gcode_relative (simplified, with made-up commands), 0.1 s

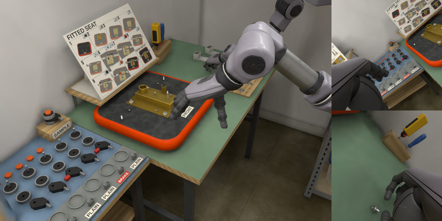R 134 -461 13, -17 -25 -95, 55 -83 12, 9, tips 15 29 108, 22 64 110, 5 43 74, -11 40 66, -27 38 59. L 475 325 399, 6 7 -100, -74 67 0, 96, tips 15 12 123, 26 -105 124, 5 -106 125, -16 -106 122, -40 -102 103. Base. Camera 681 890 893, -16 -77 -62, -97 22 -3

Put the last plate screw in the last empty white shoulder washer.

T1 G91 G1 X-1.2 Y-0.3 Z0.9 A-0.5 B0.3 C0.2 S9.0
